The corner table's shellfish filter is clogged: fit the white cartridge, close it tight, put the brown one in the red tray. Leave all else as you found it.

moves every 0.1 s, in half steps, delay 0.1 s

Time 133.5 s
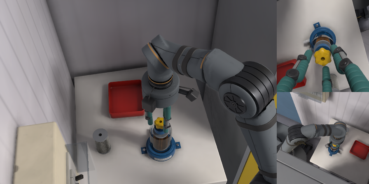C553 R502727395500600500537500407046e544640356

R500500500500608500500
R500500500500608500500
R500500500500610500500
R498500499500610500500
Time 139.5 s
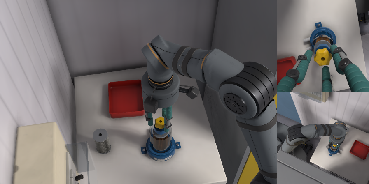C553 R501727395500600500546500411045e544640356

R500500500500610500500
R502500501500608500500
R498500499499608502500
R498500499500610500500
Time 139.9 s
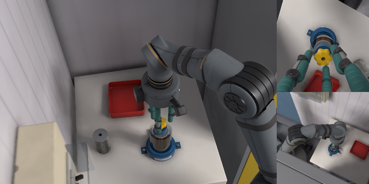C553 R502727395500600500467500406045e544640356

R500500500500610500500
R500500500500610500500
R500500500500610500500
R500500500500608500500
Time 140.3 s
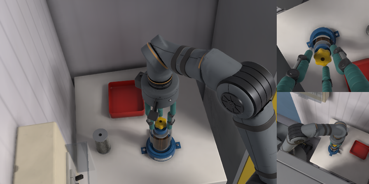C553 R501727395500600500408500461045e543639356

R500500500502608501500
R501500498500610500500
R501498498500610500500
R500500500500610500500
